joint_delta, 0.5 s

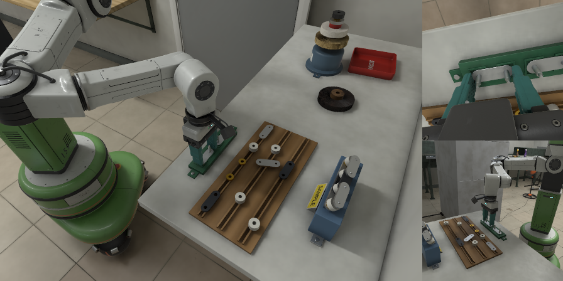R joints 97 84 -103 129 77 -83 -116, 652 -274 37, 1 0 -100, 50 86 1, 56. Torso joints 401. Base. Camera 728 -751 593, -8 68 -73, 100 7 -5

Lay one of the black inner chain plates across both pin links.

R506520550483548477574500
